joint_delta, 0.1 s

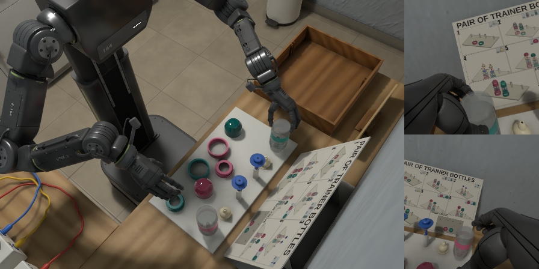R joints 12 51 -13 129 38 -66 62, 498 -220 222, 23 44 -87, 96 -22 14, 81, tips 13 -9 104, 18 88 105, 3 88 105, -10 88 102, -24 87 86. L joints 33 36 -43 98 23 -51 69, 608 147 124, 24 -43 -87, -96 -25 -14, 51, tips 13 -11 104, 18 -76 106, 3 -73 105, -10 -69 102, -23 -71 92. Torso joints 800. Base. Camera 863 -430 1074, -38 36 -85, 76 65 -6

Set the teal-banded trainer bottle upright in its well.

R484489523490538526515496t500505501i500495501m500495500r500495500l500499501 L521510511534528458499485t502475495i499517499m500511498r500502500l500502500 B500500500
